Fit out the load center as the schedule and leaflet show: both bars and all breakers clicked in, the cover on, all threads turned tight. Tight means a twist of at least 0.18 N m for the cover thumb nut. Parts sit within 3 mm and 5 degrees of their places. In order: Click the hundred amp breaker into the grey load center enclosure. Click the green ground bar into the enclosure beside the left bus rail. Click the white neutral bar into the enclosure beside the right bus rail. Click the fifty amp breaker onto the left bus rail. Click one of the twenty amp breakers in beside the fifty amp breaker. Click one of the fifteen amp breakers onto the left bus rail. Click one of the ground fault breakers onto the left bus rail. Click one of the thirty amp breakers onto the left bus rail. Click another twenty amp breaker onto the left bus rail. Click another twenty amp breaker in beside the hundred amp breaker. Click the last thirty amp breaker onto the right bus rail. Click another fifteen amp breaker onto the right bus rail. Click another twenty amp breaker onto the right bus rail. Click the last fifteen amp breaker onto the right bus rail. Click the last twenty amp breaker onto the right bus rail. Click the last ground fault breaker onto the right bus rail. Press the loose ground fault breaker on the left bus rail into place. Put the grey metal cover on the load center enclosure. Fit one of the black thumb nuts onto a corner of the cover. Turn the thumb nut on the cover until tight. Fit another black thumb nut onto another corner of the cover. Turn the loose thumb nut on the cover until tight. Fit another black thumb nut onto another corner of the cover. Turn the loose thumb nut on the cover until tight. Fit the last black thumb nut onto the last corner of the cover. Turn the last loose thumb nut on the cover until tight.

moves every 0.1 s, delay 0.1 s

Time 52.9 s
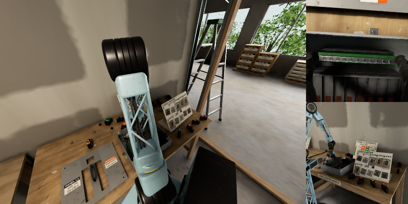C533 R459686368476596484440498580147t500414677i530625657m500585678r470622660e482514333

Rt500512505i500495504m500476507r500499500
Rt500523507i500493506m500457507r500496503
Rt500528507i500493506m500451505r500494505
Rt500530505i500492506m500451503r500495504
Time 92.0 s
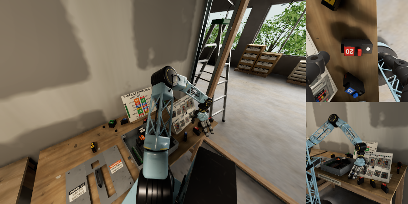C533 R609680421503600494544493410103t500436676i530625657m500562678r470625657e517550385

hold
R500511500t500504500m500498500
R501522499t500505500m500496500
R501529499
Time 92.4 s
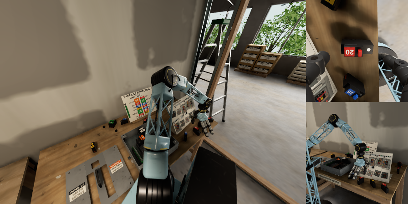C533 R609683421503600494544493410101t500437676i530625657m500561678r470625657e518550386

R501526499t500503500m500496500
R500520499t500502500m500496500
R501514499m500496500
R500507500t500502500m500496500
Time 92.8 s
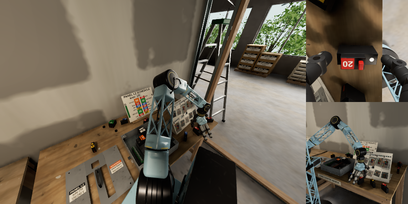C533 R609693421503600494544493410093t500440676i530625657m500557678r470625657e520555389

Rt500503500
Rt500499500m500499500
Rt500506500i500497503m500490499r500499501
Rt500501500i500500501m500499500r500500499
Rt500504500m500497500
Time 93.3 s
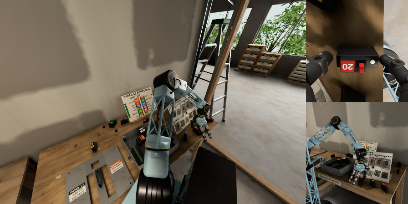C533 R609694421503600494544493410087t500442676i530625657m500552678r470625657e521556390

Rt500505500m500496500
Rt500509500m500492500r500503497
Rt500511500i500501499m500489500
Rt500512500m500502500
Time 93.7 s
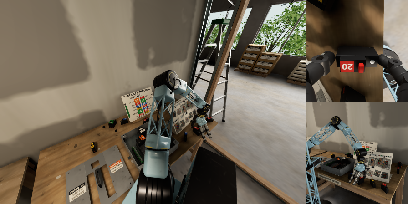C533 R609694421503600494544493410076t500448676i530624658m500547678r470620661e521556390

Rt500506499i500500499m500490498r500504497
Rt500515498i500497502m500472494r500500499
Rt500523495i500494505m500455487r500496503
Rt500526494i500494505m500456486r500492506
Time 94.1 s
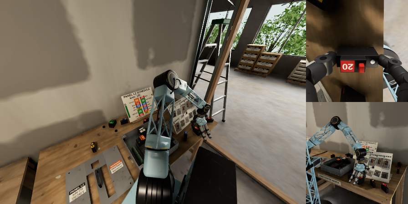C533 R609694421503600494544493410071t500452676i530620661m500546678r470622660e521556390

Rt500528494i500495504m500455486r500492506
Ri500495503r500492506
Ri500496503r500492505
Ri500497502r500492505
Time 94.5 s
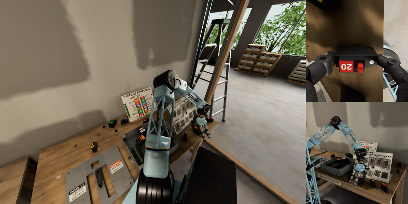C533 R609694421503600494544493410069t500452676i530612668m500544678r470613666e521556390

Ri500495503r500492505
R499497499i500498501r500492505
R497484498500497500500i500498501r500492505
R492470495500491500500i500497502r500494503
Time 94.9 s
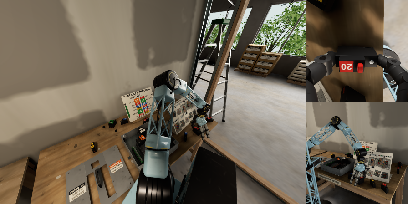C533 R609694421503600494544493410069t500452676i530606671m500544678r470603672e521556389

R481464487500479500500
R470466479500468500500
R463471475500461500500i500499500r500498500
R461475473499457500500
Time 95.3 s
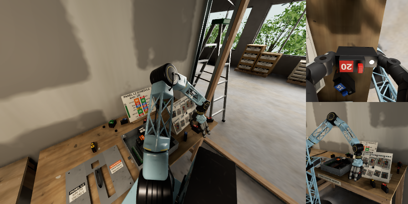C533 R602681416505600495566493425069t500452676i530604673m500544678r470597675e515543379

R461480473499455500500
R461483474499453500500i500497502r500499501
R462485474499453501500i500495502
R463486475499453501500
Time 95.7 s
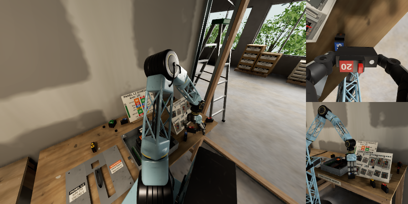C533 R587672405508600499598492480069t500452676i530603673m500544678r470595676e511525358

R464487477499453501500
R464488478499453501500i500496501
R464490479499453501500
R464492481500453501500
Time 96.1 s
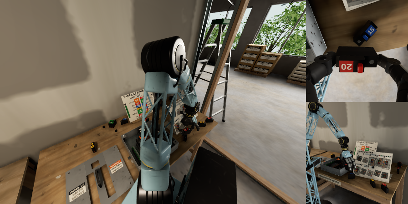C533 R571667396507600504589492546069t500452676i530597675m500544678r470595677e511513338

R464493483500452500500
R463494484499452500500
R463495485499453501500
R462496486499453501500
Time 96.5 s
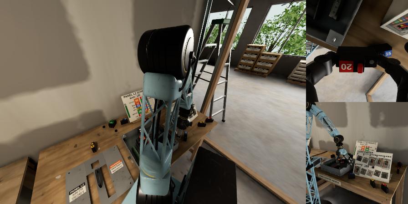C533 R556664389504600507539492592069t500452676i530594676m500544678r470595677e510508322

R462498487499453501500
R461500489499453501500
R460501491500453501500
R460502492500453501500
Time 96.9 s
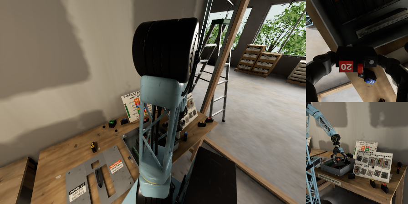C533 R541663383499600507473493596069t500452676i530594676m500544678r470595677e509506312

R458503492499453501500
R458505495499453501500
R456507496499452501500
R455508496500452501500
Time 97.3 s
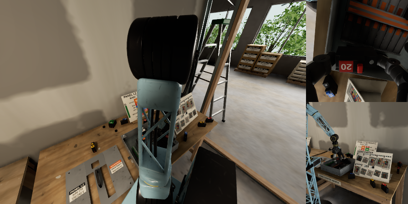C533 R523665380495600504418494557069t500452676i530594676m500544678r470595677e507505308

R452509497500453501500
R450510497500453501500
R447511497500453501500
R443513496500454501500
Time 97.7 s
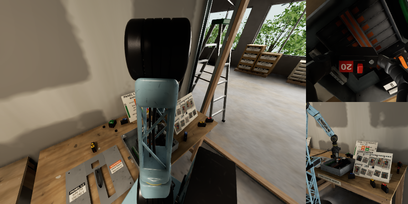C533 R504669379494600500400494493069t500452676i530594676m500544678r470595677e504505312

R451517496499462501500
R469523498499476501500
R487520499500488501500
R496511499
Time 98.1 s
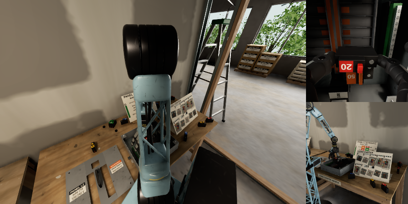C533 R485676377496600496418494443069t500452676i530594676m500544678r470595677e499508321

hold
hold
hold
hold
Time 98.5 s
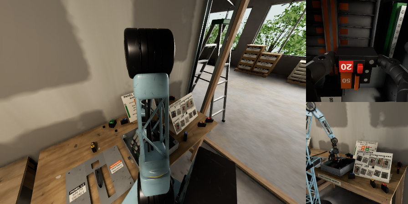C533 R484679377495600496420493440069t500452676i530594676m500544678r470595677e499509324

R498501504
R495503507501500500500
R495506507e501504511
R497508504
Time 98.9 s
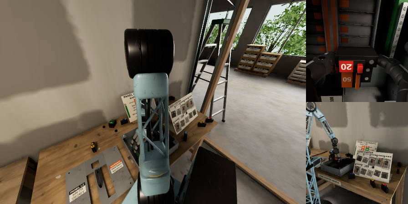C533 R483679378495600496420494440069t500452676i530594676m500544678r470595677e498509326

R500509502
R500509501
R500509501
R501509500
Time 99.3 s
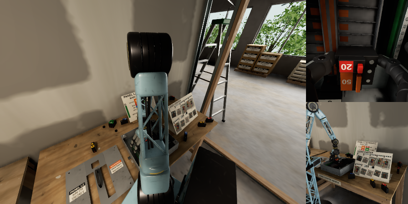C533 R482683379495600496420494440069t500452676i530594676m500544678r470595677e499511331

R500510500t500529493m500457487
R500513500
hold
hold
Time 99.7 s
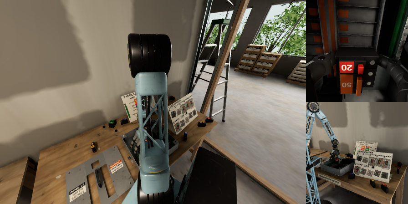C533 R482685380495600497420494440069t500453676i530594676m500545677r470595677e498511333

hold
R499503500
R499497500
R500496500
hold
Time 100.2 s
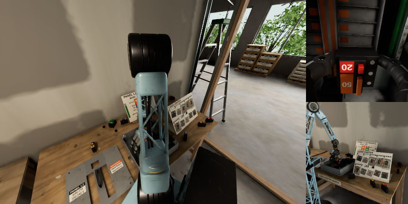C533 R482684379495600496420494440069t500453676i530594676m500545677r470595677e499511332

hold
R500500500t500522496m500466492
R500501500t500507499m500488499
Rt500499500m500500501
R500500500m500501500
R499498500
